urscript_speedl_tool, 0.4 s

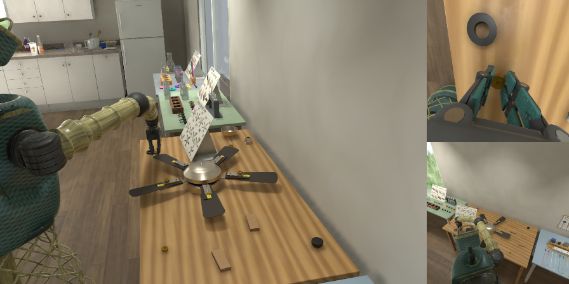R -392 901 2050, 0 100 1, 100 0 -6, 23. Base. Camera 1708, -2 39 92, 100 4 0

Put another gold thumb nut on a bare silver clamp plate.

speedl(in_tool([-0.157, 0.099, -0.160, 0.00, -0.02, -1.11]), a=5)
rq_move(224)
set_base([0.000, 0.000, 0.000])
